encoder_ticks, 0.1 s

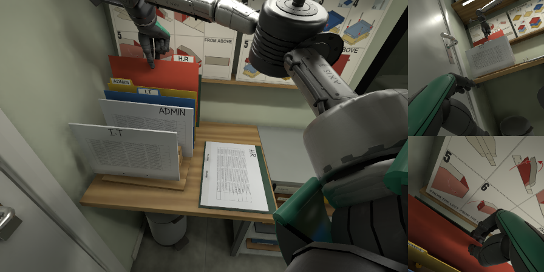R joints 114 33 -102 60 -110 85 -109, 669 -297 1147, 0 0 -100, 71 -70 0, 0, tips 15 39 123, 23 51 125, 6 51 123, -10 42 56, -22 42 51. L joints -48 14 15 105 133 -62 -110, 218 199 780, 44 -68 -59, -62 25 -75, 96, tips 15 12 123, 21 -106 124, 4 -106 125, -13 -107 122, -28 -104 102. Torso joints 288. Base. Head -38 36. Camera 104 -53 1353, 59 -49 -64, -61 -79 5
3349,2423,892,2735,796,3014,804,0,15,39,123,23,51,125,6,51,123,-10,42,56,-22,42,51,1504,2204,2222,3243,3565,1344,801,96,15,12,123,21,-106,124,4,-106,125,-13,-107,122,-28,-104,102,288,0,0,2048,1618,2463

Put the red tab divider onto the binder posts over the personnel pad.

3349,2423,892,2735,796,3014,804,0,17,58,116,21,42,120,6,43,119,-10,42,56,-21,41,51,1504,2204,2222,3243,3565,1344,800,96,15,12,123,21,-106,124,4,-106,125,-13,-107,122,-28,-104,102,288,0,0,2048,1619,2463
